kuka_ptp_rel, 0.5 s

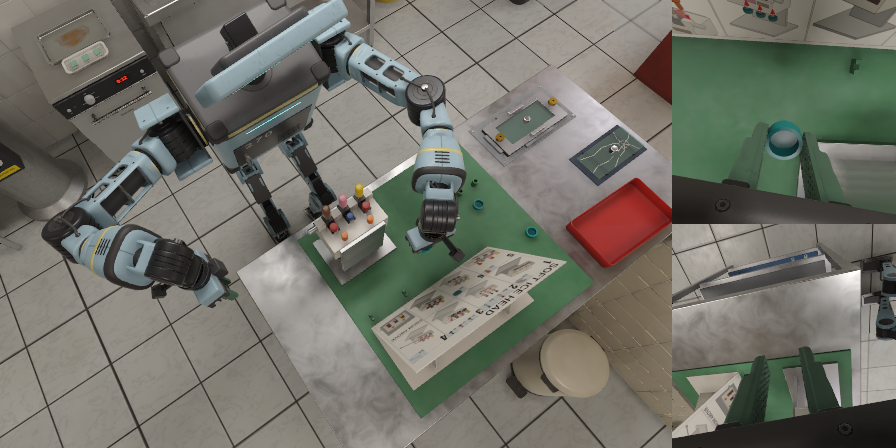R joints 140 61 -92 100 -70 96 -49, 483 -323 281, 13 18 -98, -99 0 -13, 29. L joints 122 17 -99 57 101 -90 29, 632 148 135, 0 1 -100, -18 -98 -1, 30. Torso joints 440. Base. Camera 827 -195 1180, -34 16 -93, 56 82 -6

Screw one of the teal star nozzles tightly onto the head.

R: PTP_REL {A1 0.17, A2 -0.10, A3 0.06, A4 0.37, A5 0.06, A6 0.05, A7 0.46}
L: PTP_REL {A1 0.13, A2 0.54, A3 0.04, A4 0.78, A5 0.03, A6 0.07, A7 0.25}
L: GRIP(0.0)
SET_base({forward -5.0, left 10.0, turn_left 0.00})
